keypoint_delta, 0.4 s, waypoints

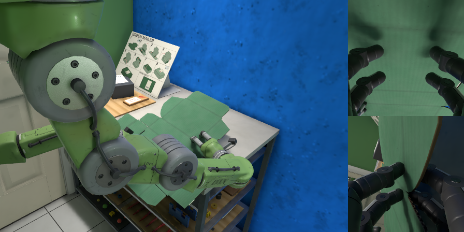R 129 578 847, -38 19 90, 49 87 3, 0, tips 18 -7 145, 18 6 146, -18 4 145, -18 -10 145. L -90 619 801, 48 76 44, -68 0 74, 52, tips 19 34 147, 18 -34 147, -18 -34 147, -18 34 147. Base. Camera 1459, 3 49 87, 100 -6 0

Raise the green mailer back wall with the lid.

R500504513488502494493499497t500518490i500471481m500473483r500528484 L499485546514470527523470523t500500500i500500500m500500500r500501500 B500500500
